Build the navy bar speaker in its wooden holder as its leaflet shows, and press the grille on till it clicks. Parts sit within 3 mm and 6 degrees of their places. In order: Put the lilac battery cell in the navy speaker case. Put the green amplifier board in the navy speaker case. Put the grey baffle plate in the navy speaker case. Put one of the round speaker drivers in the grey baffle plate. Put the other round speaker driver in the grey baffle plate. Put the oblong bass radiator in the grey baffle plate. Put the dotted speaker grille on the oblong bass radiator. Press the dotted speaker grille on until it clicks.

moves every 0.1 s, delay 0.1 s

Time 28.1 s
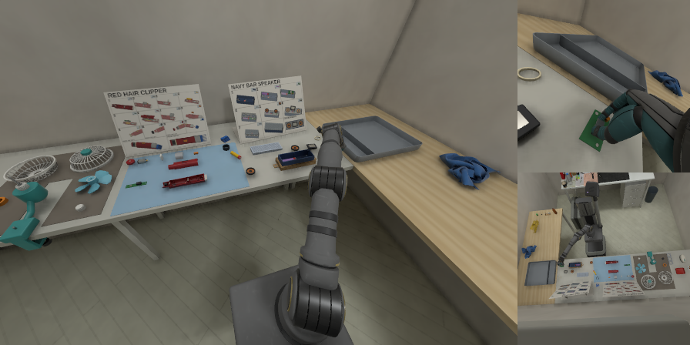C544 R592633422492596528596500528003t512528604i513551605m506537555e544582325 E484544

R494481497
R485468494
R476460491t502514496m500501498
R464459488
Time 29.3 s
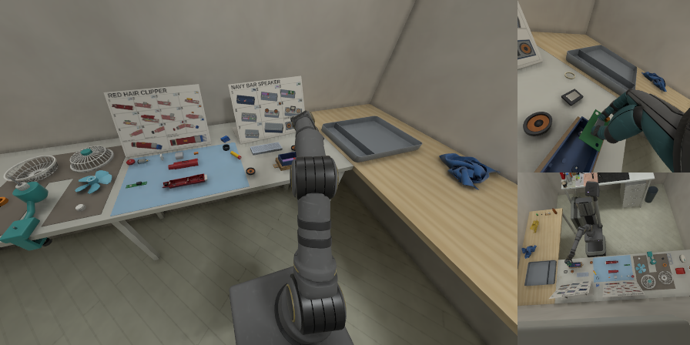C544 R558617413492595529596500528004t513528605i513551605m506538552e528563312 E484544

hold
hold
hold
hold
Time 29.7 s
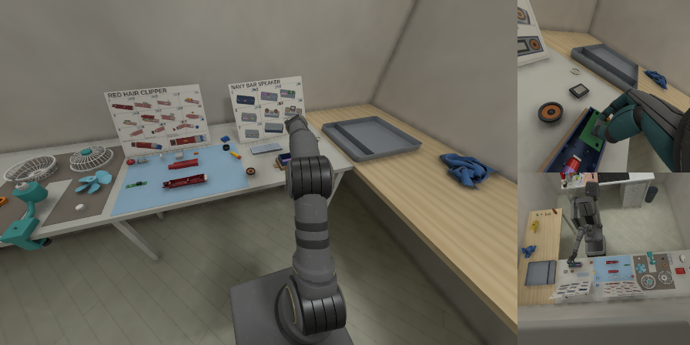C544 R554620412492596528596500528004t513528605i513551605m506538552e526563312 E484544

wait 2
R499507500500501501500
R498515501500502502500t503514495i502487496
R498520501
R499520501500502501500
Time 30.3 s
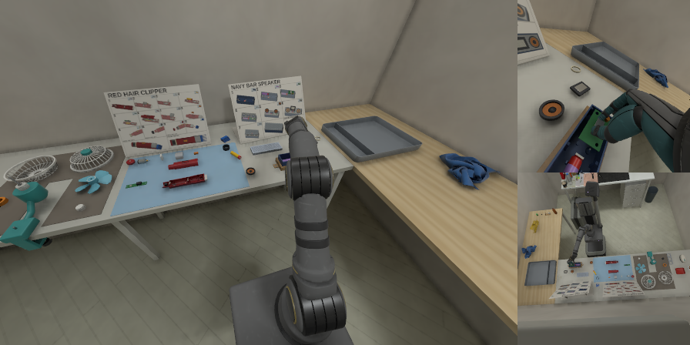C544 R553623412491595528596501526004t514529604i513552605m506538552e526564313 E484544

R500515500
R500511500
R500507500
R500505500
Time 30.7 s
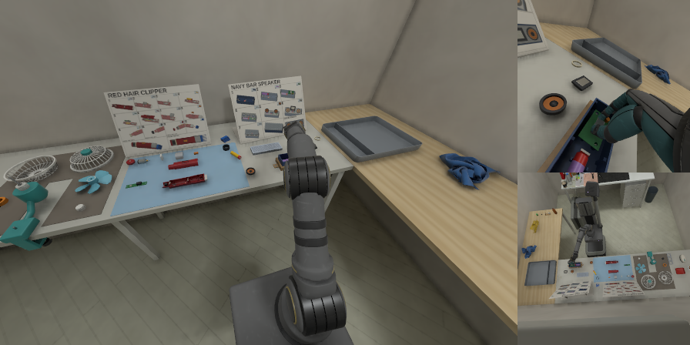C544 R553627412491595529597502525003t514529604i513552606m506538552e525564313 E484544

R501505500
R501504500
hold
R500502500t500512496i502485495
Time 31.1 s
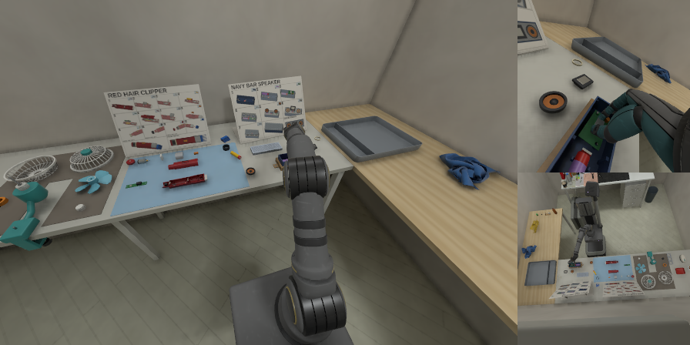C544 R553628412491595529597502525003t514529604i513552606m506538552e525565314 E484544

hold
hold
Rt500506498i501492498
Rt501500500i501500500
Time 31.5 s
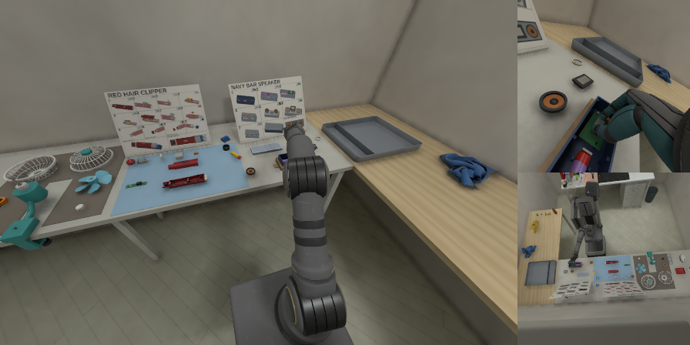C544 R553628412491595529597502525003t514529604i513552606m506538552e525565314 E484544

Rt500499500i500501500
Rt500498500i500502500
Rt500498500i500502500
Rt500497500i500503500
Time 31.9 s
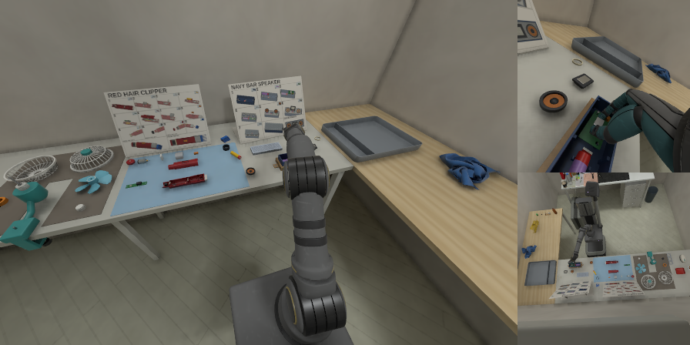C544 R553629412491595529597502525006t515527604i513554606m506538552e525565314 E484544

Rt499493500i500506499m500499504
Rt498492500m500498506
Rt497492500i499505499m499499507
Rt497494500m499500505
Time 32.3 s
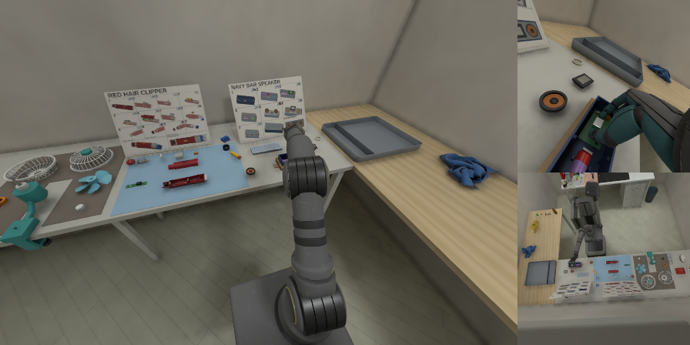C544 R553629412491595529597502525015t514520604i513560605m506536558e525565314 E484544

R500497500m500500504
R501490500t499500500i500502500m500500503
R501482499t501507499i501496500m500500501
R502474497t501511498i501492499m500500498
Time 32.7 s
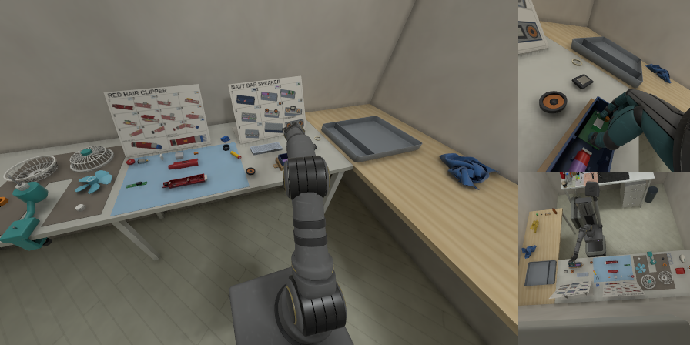C544 R553627412491595529597502525017t512519604i513561605m505536562e525564313 E484544

R502470495t500501500i500500501m500500501
R503471493t500499501i500501501
R502477493t500503500i500497500m500500501
R502486495t500498501i500499500m500501501
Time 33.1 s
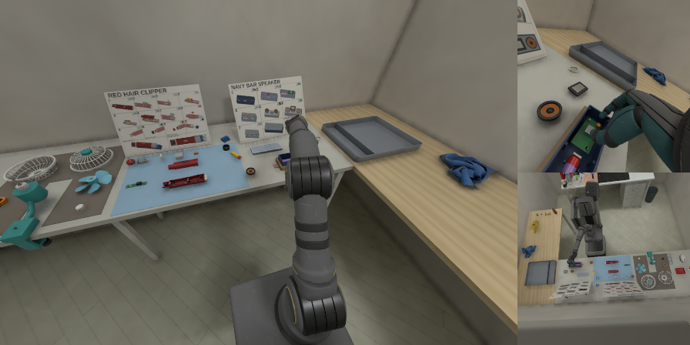C544 R554619411491595529597502525013t513522604i513559605m505536562e526562311 E484544

hold
hold
hold
hold
R499510504499501499500t500499500
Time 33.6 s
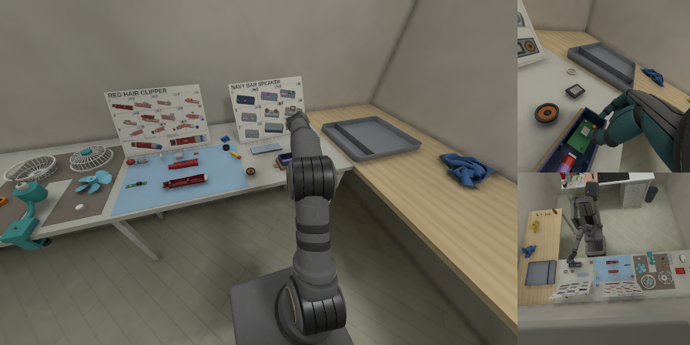C544 R554616410491595529597502525014t512521605i513558605m505537563e526561310 E484544

R499519507499502499500
R498527508
R499527507500501499500
R499524504500501499500
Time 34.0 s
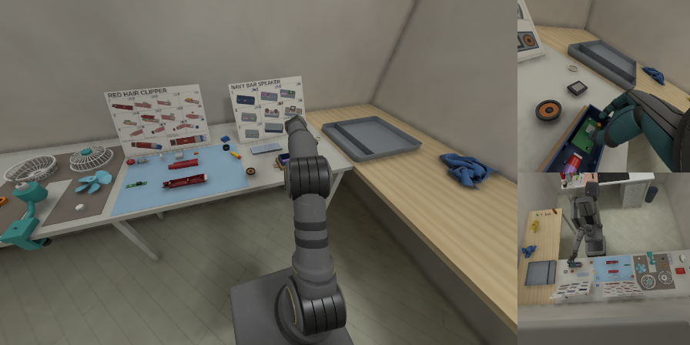C544 R554622411492596528597501524015t512520605i513558605m505537563e525563312 E484544

R500519502
R500512501
R500506500
hold
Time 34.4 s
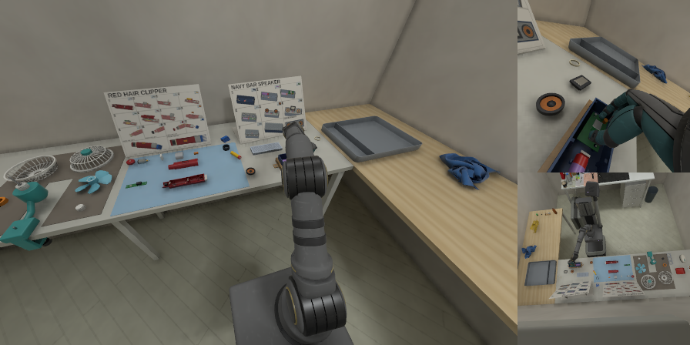C544 R554628412493596528597500523015t512520605i513558605m505537563e524565314 E484544

hold
hold
Rt500504500i499498500
Rt500506500i499495500
Rt500506500i500495500
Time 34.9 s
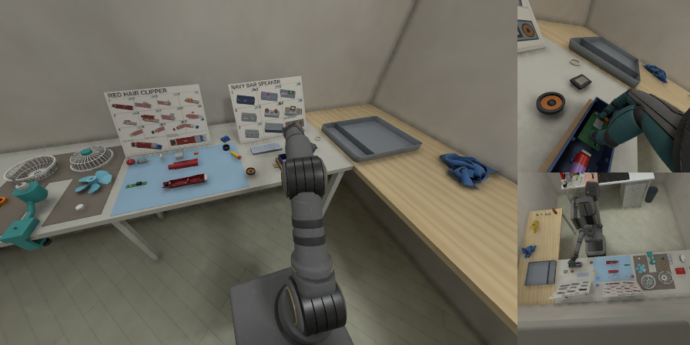C544 R554628412493596528597500523013t512522605i513558605m505537563e524565314 E484544

Rt500506500i500495500
Rt500505500i501494500
Rt500505500
Rt501504499i501496499m500500499
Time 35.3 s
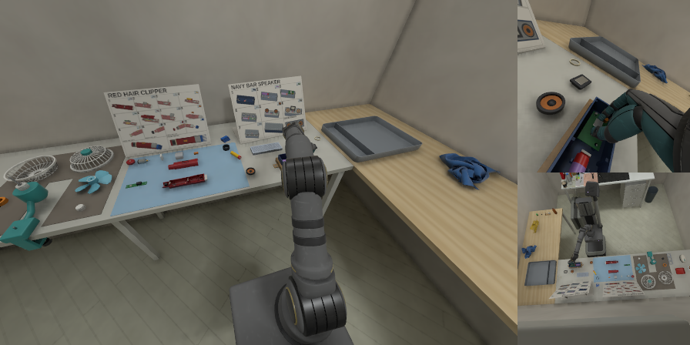C544 R554628412493596528597500523005t512527605i513553606m505537563e524565314 E484544

Rt501508497i501493497m500500498
Rt501512496i501489496m500500497
Rt501511496
Rt501512496m500500497
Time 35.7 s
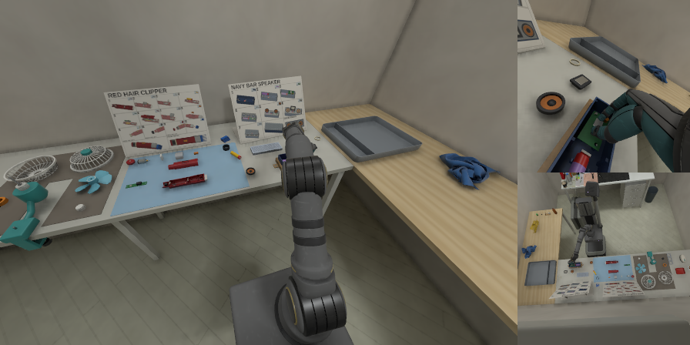C544 R554628412493596528597500523004t513528605i513552605m505537560e524565314 E484544

hold
Ri502489496m500500497
hold
hold
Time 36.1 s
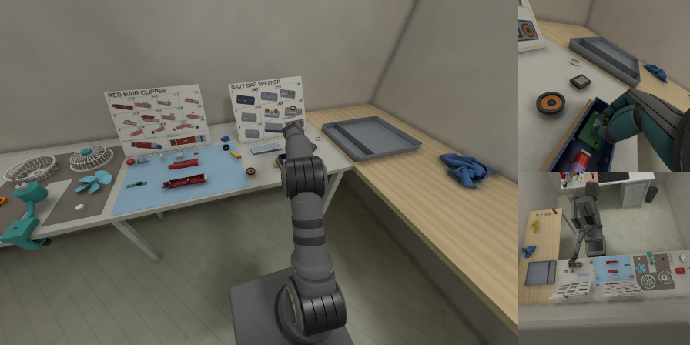C544 R554628412493596528597500523003t513528604i513552605m505537557e524565314 E484544

R500500500500498500500m500500498
R501500500500496500500
R501500499500495500500
R501500499501497499500m500500498
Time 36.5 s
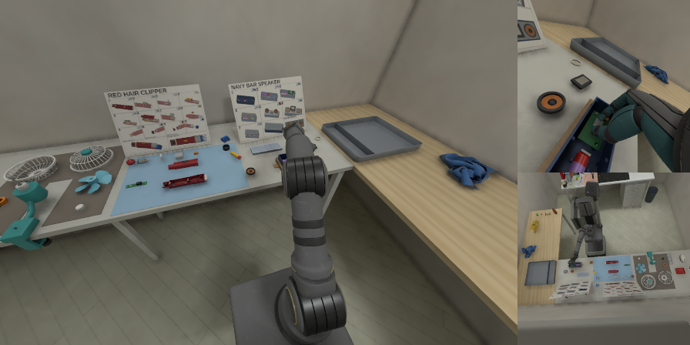C544 R554628412492596528597500526004t513528604i513552605m506537555e525565314 E484544

R499501500502498498500
R499501500503500496500
R499502500503500495500
R499502499503500496500
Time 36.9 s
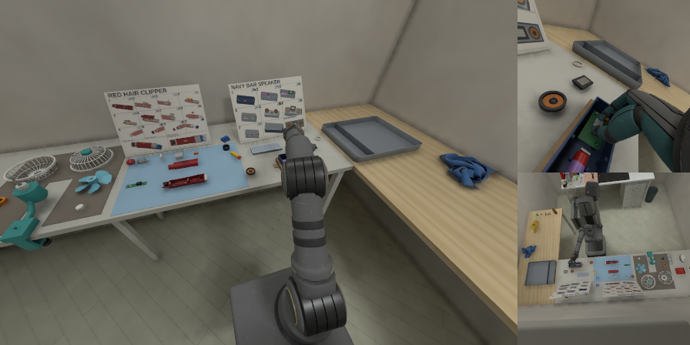C544 R554628412495595530596496527004t513528604i513552605m506537554e523564313 E484544

R499502499503500497500
hold
hold
hold
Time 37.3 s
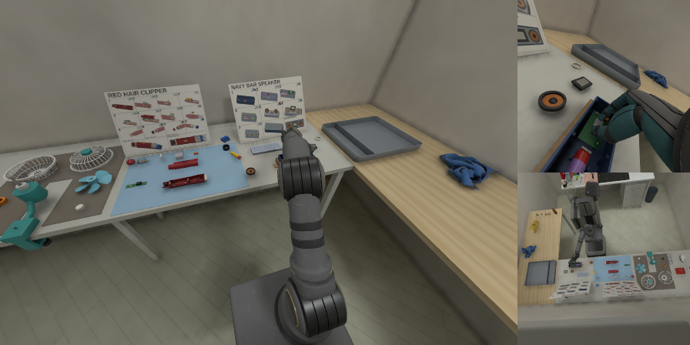C544 R553629412497595533596493527004t513528604i513552605m506537554e522564312 E484544

hold
Rt501508498i501492498m500500499
Rt500503499i500497499
Rt500499500i500501500m500500501
Rt500499500i500501500m500500501
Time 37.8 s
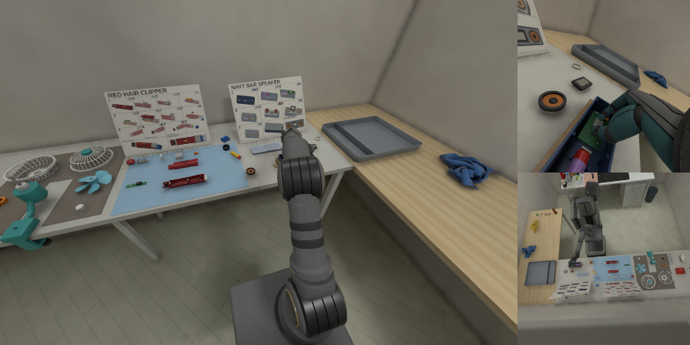C544 R553629412498594533596493527005t513527605i513553605m506537553e522564312 E484544

Rt500498500i500502500
Rt500498500i500502500
Rt500494500i500505500m500500501
Ri500504500m500501503
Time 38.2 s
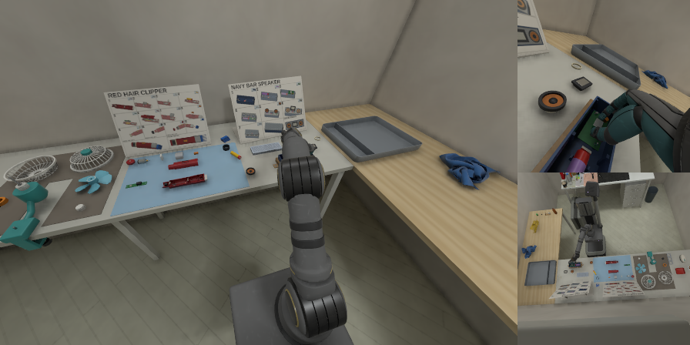C544 R553629412497594533596493527009t512524605i513556605m506537554e522564312 E484544

Rm500500505
Rm500500505
R500498500m500499504
R501493500m500499503
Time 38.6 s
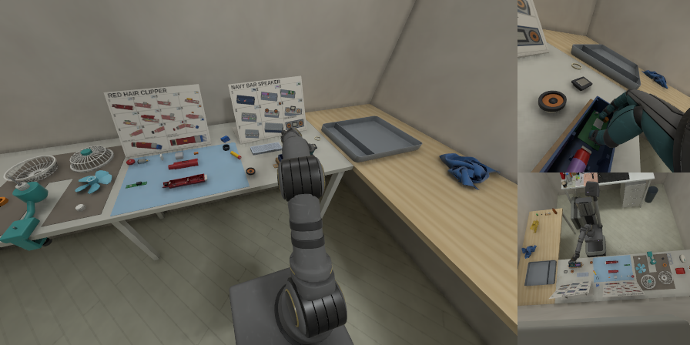C544 R553629412497594533596493527015t512521605i513558605m506537559e522564312 E484544

R501486500m500499503
R501477498
R501471495
R500470493
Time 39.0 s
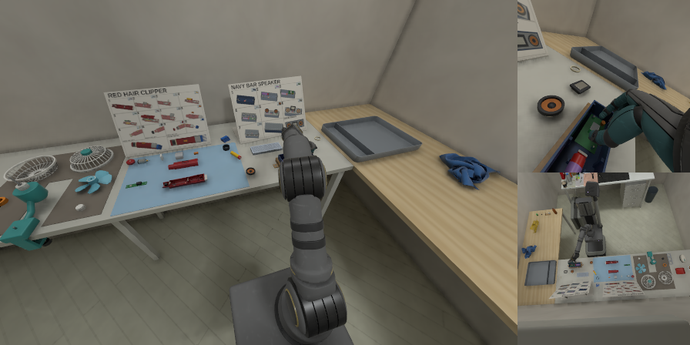C544 R554624412497594533596493527014t512520605i513559605m506536562e523563311 E484544

R501474491
R500482493
hold
hold
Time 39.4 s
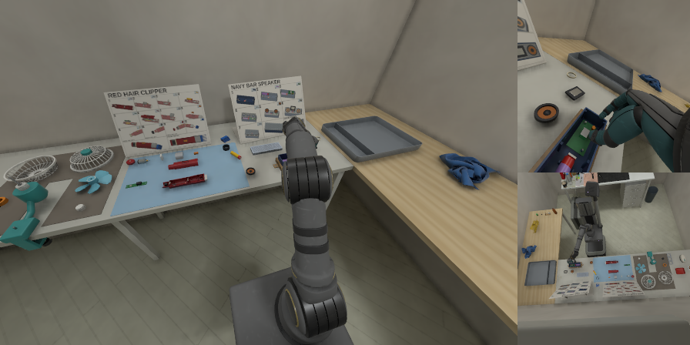C544 R554617409497594533596493527014t512520605i513559605m506536562e523560307 E484544

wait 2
R501499500
Rt500496501i499505501
Rt500487502i499514502
Rt500477500i500524500
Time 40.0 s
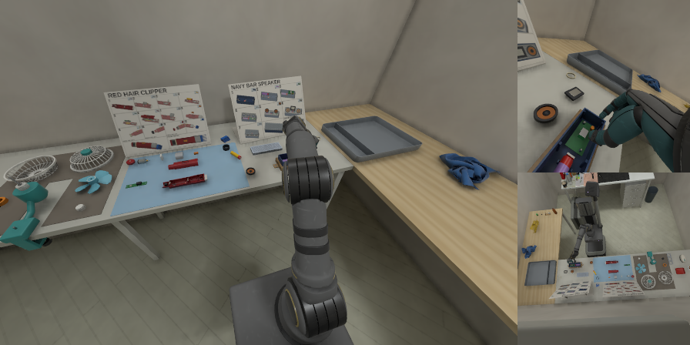C544 R554616409498594533596493527015t512520605i513559606m506536562e523560307 E484544

Rt501474498i501525497
Rt501480497
hold
hold
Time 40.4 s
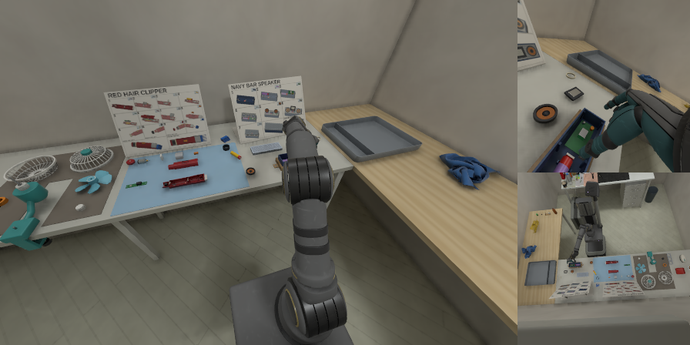C544 R554616409498594533596493527057t513492604i513587604m506536563e524560307 E484544

hold
hold
R492495496499497500500t500503501i500492501
R483489491499493500500t500508501i500486494
R468485485499487500500t500511497i500483488
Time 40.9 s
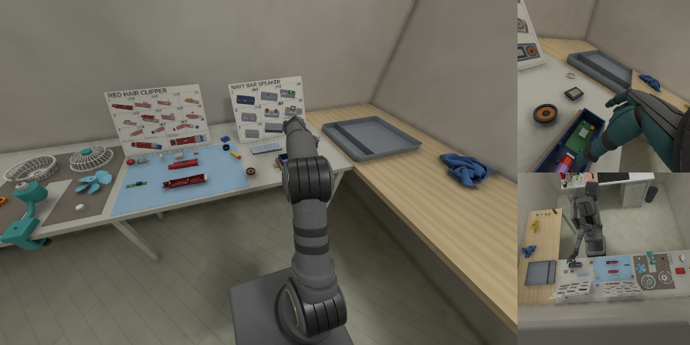C544 R553616408497595532596493528057t513491604i513584604m506536563e523559306 E484544

R457485480498481500500t500512492i500488487
R446487476498477500500t499511487i500490492
R441489474497475500500t500510489i501490498
R437490472497475500500t500511493i500495500
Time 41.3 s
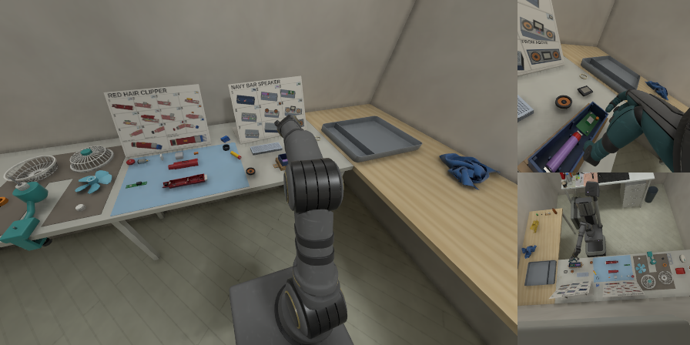C544 R542612403492595530590494543035t513505598i513568592m506536563e523554298 E484544

R436491472497474500500t501510497i501495500
R434492472498474500500t500501499i500498499
R433492472498474500500t500501499i501494498m500500498
R432493471498474500500t500502500i500499500m499500500
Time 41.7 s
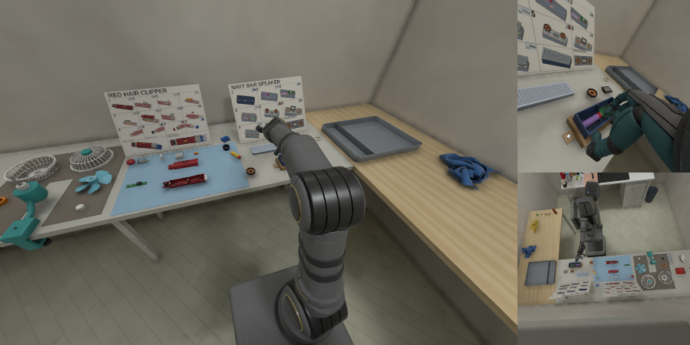C544 R522609394485596525575495566021t514515591i514561592m506536563e525550288 E484544

R432493471497474500500
R431494471497474500500t501504500
R431494471497475499500t500501500i500499500
R431495471498475499500t500503499i501496499m501500498
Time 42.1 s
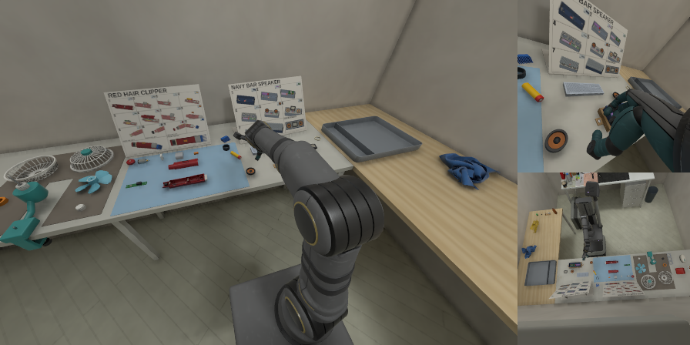C544 R501607385480596518554496584018t514517591i514559591m505536562e525548281 E484544

R431495471498476499500t500501500i500501500m501500500
R431496472498476499500i500502500
R431496472498477499500
R431496472498478499500
